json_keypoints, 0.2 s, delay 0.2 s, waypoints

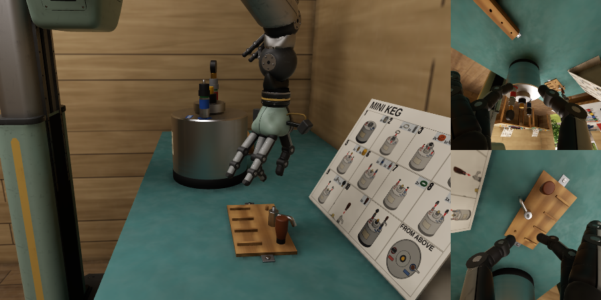R 510 -301 127, -2 0 -100, -79 -61 1, 36, tips 0 -27 144, 23 99 132, 0 26 146, -23 102 129. L 605 253 346, -31 -32 -90, 71 -70 0, 42, tips 0 31 145, 23 -102 129, 0 -29 147, -23 -101 131. Base. Camera 355 -1030 388, 7 96 -28, 100 -7 0
{"right": {"points": [511.5, -301.0, 247.5, 531.8, -283.9, 127.2, 487.6, -317.7, 127.8], "thumb": [0.0, -27.2, 144.4], "index": [23.0, 99.5, 132.0], "middle": [0.0, 26.1, 146.2], "ring": [-23.0, 102.2, 128.9]}, "left": {"points": [642.7, 291.1, 453.8, 627.6, 230.8, 346.5, 583.2, 274.4, 346.3], "thumb": [0.0, 30.6, 144.8], "index": [23.0, -102.4, 129.2], "middle": [0.0, -29.3, 146.6], "ring": [-23.0, -100.7, 130.9]}, "base": [0.0, 0.0, 0.000]}

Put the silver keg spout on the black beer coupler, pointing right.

{"right": {"points": [516.3, -325.8, 210.5, 537.1, -306.4, 90.6, 494.4, -343.1, 90.5], "thumb": [0.0, -26.9, 144.3], "index": [23.0, 102.4, 128.9], "middle": [0.0, 26.2, 146.1], "ring": [-23.0, 102.3, 128.8]}, "left": {"points": [642.1, 291.5, 454.6, 627.8, 231.8, 346.9, 582.8, 275.3, 347.0], "thumb": [0.0, 31.5, 144.8], "index": [23.0, -101.5, 129.9], "ring": [-23.0, -102.9, 128.9]}, "base": [0.6, 0.8, -0.001]}
